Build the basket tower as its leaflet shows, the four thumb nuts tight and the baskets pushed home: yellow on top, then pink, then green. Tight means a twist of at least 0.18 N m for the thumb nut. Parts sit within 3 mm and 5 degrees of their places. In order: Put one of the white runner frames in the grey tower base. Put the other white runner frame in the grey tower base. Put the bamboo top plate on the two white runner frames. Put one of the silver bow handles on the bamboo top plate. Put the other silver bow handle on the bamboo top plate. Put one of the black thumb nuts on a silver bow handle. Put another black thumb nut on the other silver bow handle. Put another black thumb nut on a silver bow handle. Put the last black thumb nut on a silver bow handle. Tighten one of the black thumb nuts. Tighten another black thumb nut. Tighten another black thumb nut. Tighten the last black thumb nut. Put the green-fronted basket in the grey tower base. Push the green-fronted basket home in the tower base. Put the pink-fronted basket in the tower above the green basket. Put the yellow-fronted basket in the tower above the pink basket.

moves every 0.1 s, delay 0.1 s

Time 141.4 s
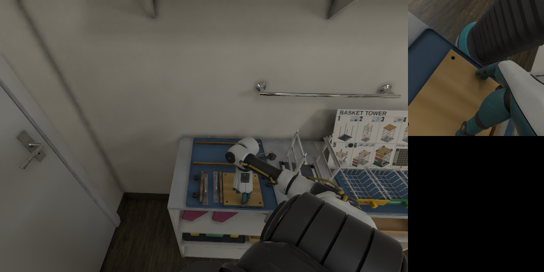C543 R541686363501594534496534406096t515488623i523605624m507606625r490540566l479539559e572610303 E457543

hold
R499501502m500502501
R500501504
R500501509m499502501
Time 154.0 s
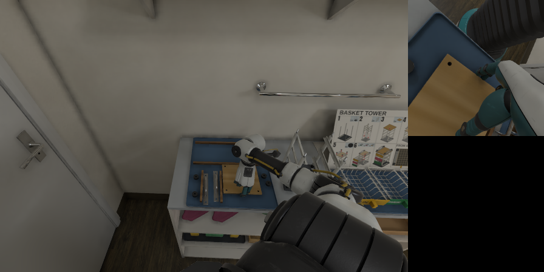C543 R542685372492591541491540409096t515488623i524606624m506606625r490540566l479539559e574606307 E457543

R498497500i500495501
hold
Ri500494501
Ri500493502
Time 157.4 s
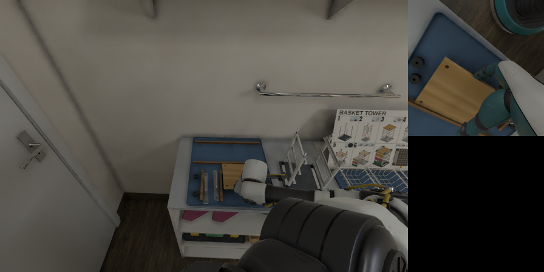C543 R542674367503555584494584445096t515488623i523599626m506606626r490540566l479539559e592596292 E457543

R498496498509500500500i500496501
R498496497509500500500i500497501
R498496498509500500500i500497500
R498497497510500500500i500497500
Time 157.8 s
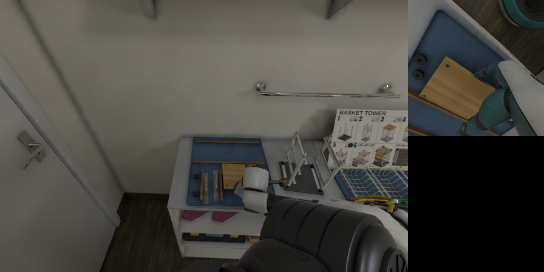C543 R542673366503545589494589455096t515488623i523601626m506606626r490540566l479539559e592598287 E457543

R498497497510500499500i500498500
R498497498510500499500i501501499
R498497499509500500500i501503499
R498498499509499500500i501505498
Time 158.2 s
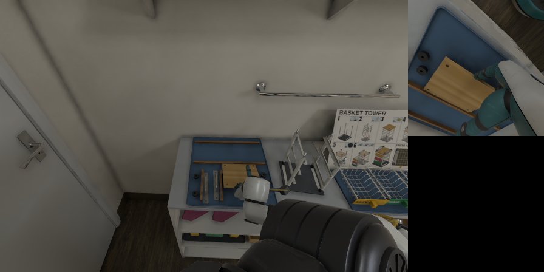C543 R542672365504534594495594466096t515488623i523598626m506606626r490540566l479539559e591604279 E457543

R498498499510499499500i501505498
R498497498510500499500i501506498
R498497499509500500500i501506498m500499500
R498498499507500500500
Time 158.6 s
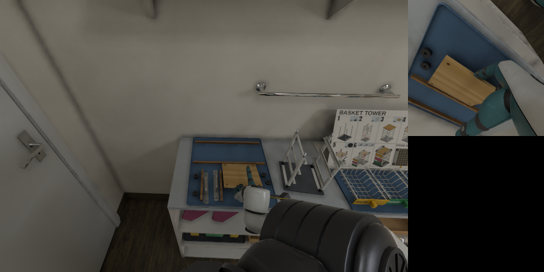C543 R542671363504523597495597477096t515488623i524602625m506608625r490540566l479539559e589608272 E457543

R498499499505500500500i500505498
Ri500504498
Ri500504498m500496501
Ri500505498
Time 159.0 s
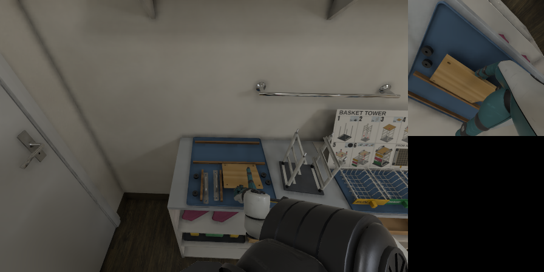C543 R542671363503518598495598482096t515488623i524604625m507608625r490540566l479539559e588610268 E457543

hold
R498498502t500505501i500496500m500491500
Rt500512501i500487501m500486500
Rt500512501m500487501
R499498502t500513500m500487500
Rt500505500i500491499m500495500
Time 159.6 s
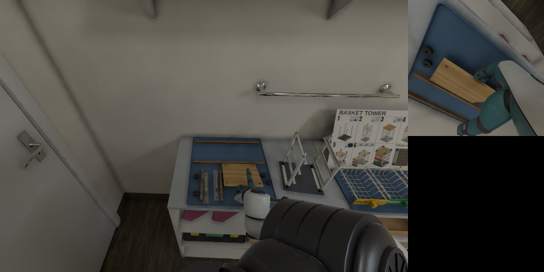C543 R542670363503518598495598482083t515498624i523595626m507596625r490540566l479539559e588609268 E457543

Rt500506500i500495500m500495500
Ri500499500m500499500
Rt500508500i500500501m500498500r500500499
Rt500509500i500498500m500497500r500500497l500501498
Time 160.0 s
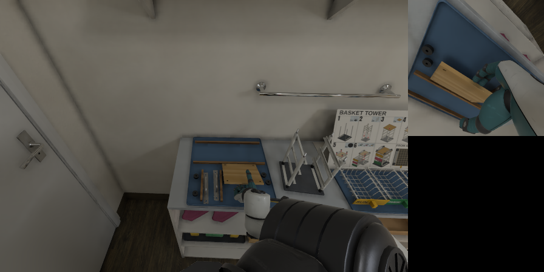C543 R542670363503518598495598483069t515506624i523589625m507590625r490540566l479539559e588609268 E457543

Rt500508500m500496500l500500497
Rt500506500i500496500m500495500r500500497
R498498501t500494500i500498500m500498500r500500502l500500502
R498497501r500500502l500500502
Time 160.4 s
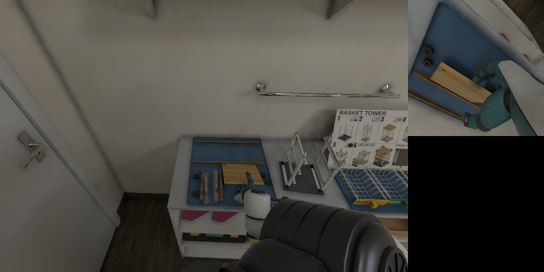C543 R542670363503518598495598483058t515515624i523587625m506587625r490540563l479539557e588609268 E457543

hold
R499497500r500500501l500500501
R499497500m500499501r500500501
R498497501
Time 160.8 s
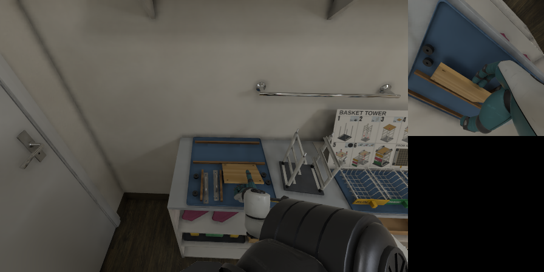C543 R542670363503518598495598483064t515508624i523586625m507587625r490540565l478539559e588609269 E457543

R498497501
R498497501
R498497501m499499500
R498497501
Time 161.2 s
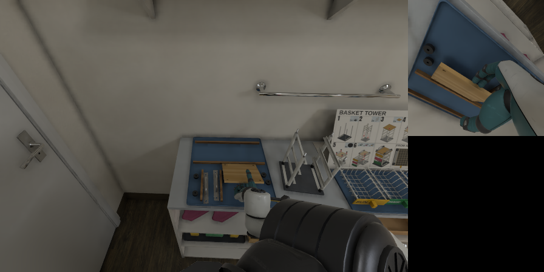C543 R542669363503518598495598483064t515508624i523586625m507586626r490540566l478539560e589608269 E457543

R498497501
R499497501
R499497501
R499497501
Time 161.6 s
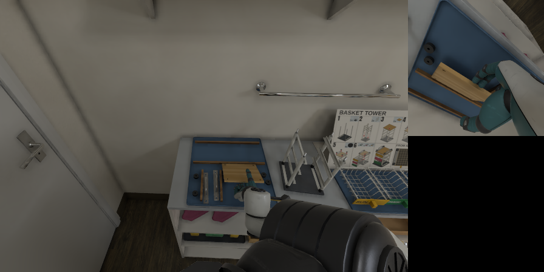C543 R542668364503518598495598483064t515508624i523586625m506586626r490540566l478539560e589607270 E457543

hold
Rm500500499
R498498500
hold
Rm501499500
R499499500
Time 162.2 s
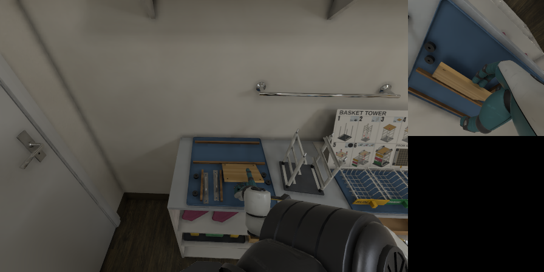C543 R542668364503517598495598483064t515507624i523586625m507587625r490540566l478539560e590607270 E457543

Rm501498500
R499499501m500498500
hold
R499499502
R498500502501500500500m500498500
R498500502504500500500
R498500501506500499500
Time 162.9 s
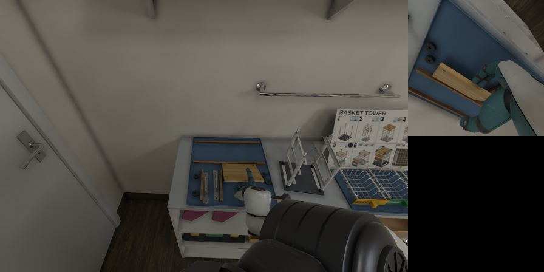C543 R542668364503517598495598483063t515507624i523586625m507585625r490540566l478539560e590607271 E457543

R499499500508500499500m500501501
R499499499509500500500m499502501
R498499498509500500500m499502501
R498500497508500499500
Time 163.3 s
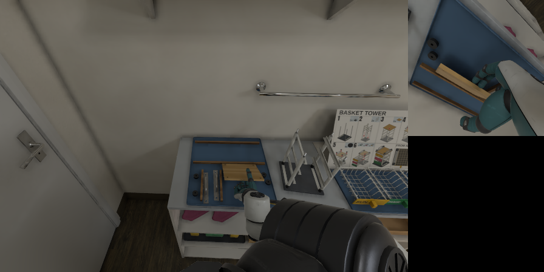C543 R542667364504507600496600493063t515507624i523586625m506585625r490540566l478539560e587610266 E457543

R498500498508500499500
R498499498509500500500
R499499498509500500500
R499500498509499500500m501500500
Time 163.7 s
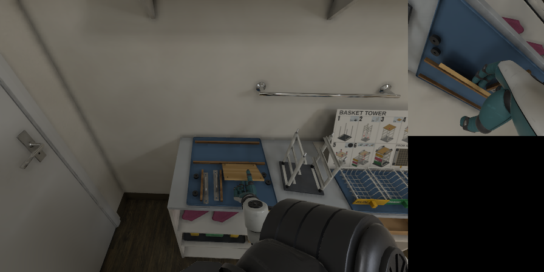C543 R542667363504495600496600505064t515507624i523586625m506587626r490540566l478539560e585613262 E457543

R499500499508499500500
R498500499508500499500m501499499
R498500499507500499500
R498500499506500500500
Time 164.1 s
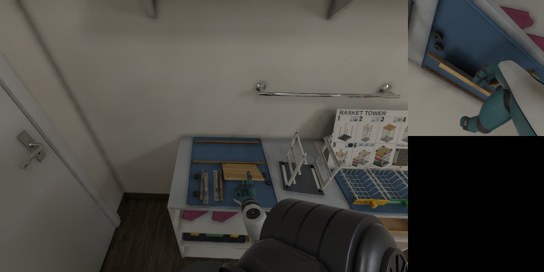C543 R542667363503483599497599517064t515507624i523586625m507587626r490540566l478539560e583615260 E457543

R499500499505500500500
hold
R499500500502500500500
Rm499499500
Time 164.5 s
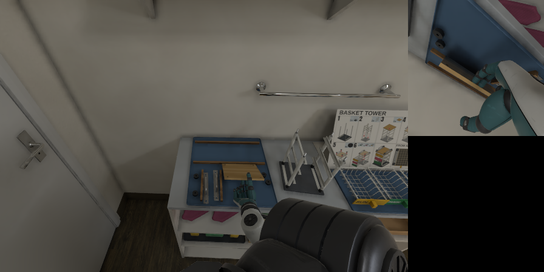C543 R542668362503477597497597523064t515507624i523586625m507586625r490540566l478539560e582616260 E457543

hold
hold
R499499502498500499500t500512500i500488500m500500501
R499500503496500499500
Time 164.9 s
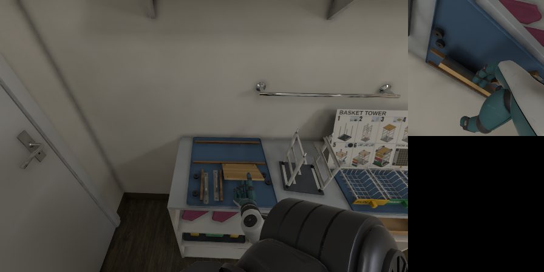C543 R542668362504476597497597524064t515507624i523586625m506586625r490540566l478539560e581616260 E457543

R499501506494500498500t500511500i500501500
R498502508492500498500t500510500
R498503509490501498500t500509500
R498503508488501498500t500509500
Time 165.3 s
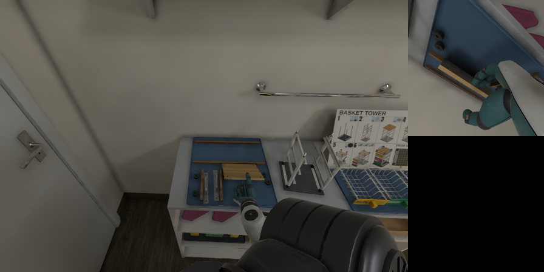C543 R542669364503484599499599517049t515520625i524583626m506586626r490540566l478539560e582616261 E457543

R499503508487501499500t500499499i500496500m500497499
R499503508487500500500t500499499i500494500m500496499r500501498l501500498
R499502508487500500500m500496499r500500497
R499502508486500500500t500503500i500494500m500495500r500500497l501500497
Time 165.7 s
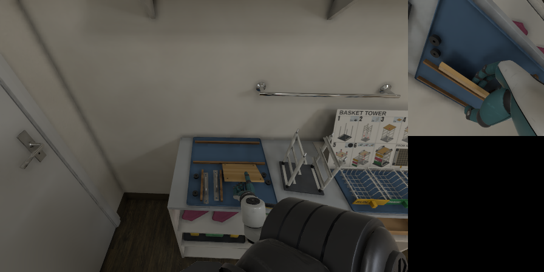C543 R542672368504501600500600499043t515525624i524583625m506584625r490540565l478539559e582616265 E457543

R499502508486500501500t500503500r500500497
R498503508486500501500t500504500i500496500m500497500l500501498
R499503507487501500500t500505499i500495500m500496500r500501498l500501498
R499502505487500500500t500506498i500494499m500496499r500501498
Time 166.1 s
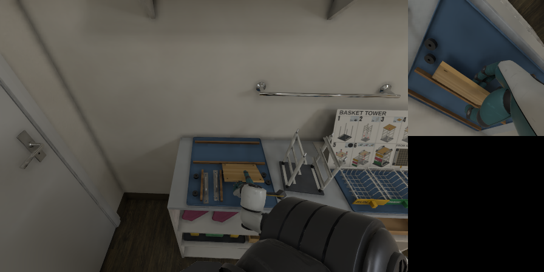C543 R542674371503520598499598480036t516528624i524578626m506579625r490540562l479539556e584613272 E457543

R499502504488500500500t500507498i500494499m500495499r500501498l500501498
R498502504488500500500t500507498i499494499m500495499r500501498l500501498
R498503504489500500500t500506499i499495500r500501498l500501498
R499502504490500500500t501505499i499495499m500496499r500501498l500501498
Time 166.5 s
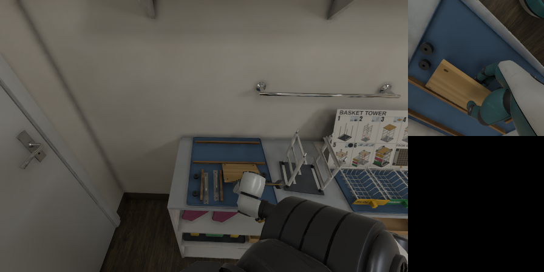C543 R542676372503537593499593463023t516535622i524573625m506574624r490541559l478541554e585610280 E457543

R499501504491501500500t501505499i500495499r499501498l500501498
R499500503494501500500i500496499m500497500r499501498
R499500503497500500500t500503500i500497500
Rt500502500i500497500m500498500
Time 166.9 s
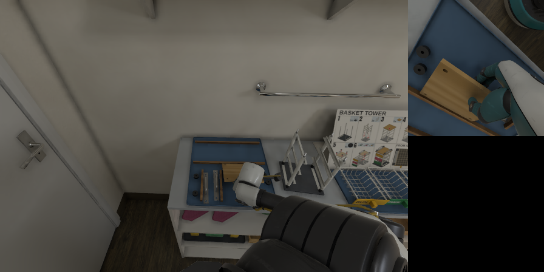C543 R542678373503548588498588452012t516541621i523568624m506570623r490543557l478542551e585608286 E457543

Rt500502500i500497500m500498500
Rt500499501i500498500r500501499l500500499
Rt500501500i500497500m500498500
Rt500502500m500498500
Rt500504499i500496499m500497500
Rt500504499i500496499
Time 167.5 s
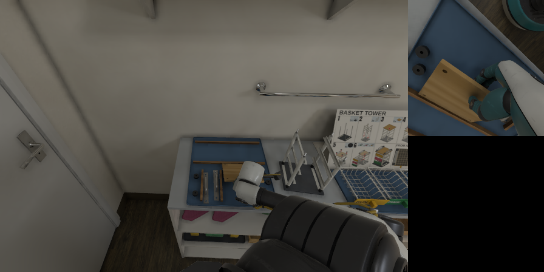C543 R542678373502549587498587451006t517544621i523565625m506566624r490544555l478542550e585608287 E457543

Ri500495499m500497500
Rt500504499
hold
Rt500505499m500497499
Ri499495499
hold
Rt500506498m500497499
hold
Ri499495499
R499499501t501506498i499494499m500496499
R499499500502500500500
R500499499505500500500t501507497
R500498496507501499500
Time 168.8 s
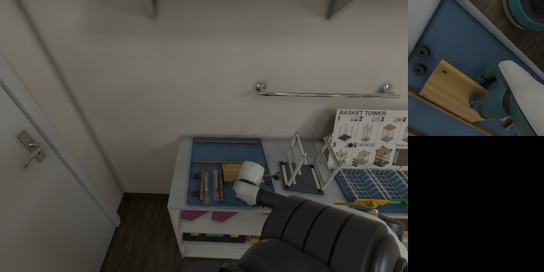C543 R542678373503549587498587451004t516545622i523563625m506564624r490544555l478542550e585608287 E457543

R499497494509501499500
R498496492511500500500
R498496490513500500500
R498494490513500500500
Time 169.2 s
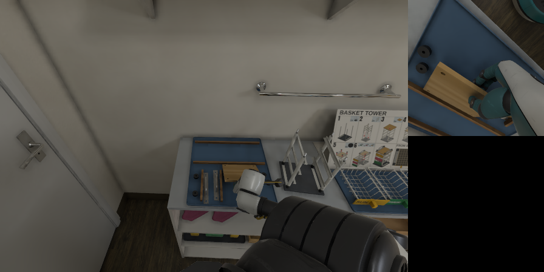C543 R542677371504538592498593462004t516544622i523563625m506564624r490544555l478542550e585610280 E457543

R498493490514500501500
R498492490514500502500
R498492489515501502500t501510496
R497491489515501503500
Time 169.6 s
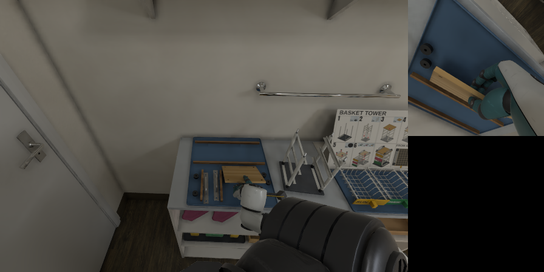C543 R542674367503520598497598480005t516543622i523563625m506564624r490544555l478542550e585613270 E457543

R497491489515500503500
R497491490515500503500
R496490492514500502500
R494488494513500502500
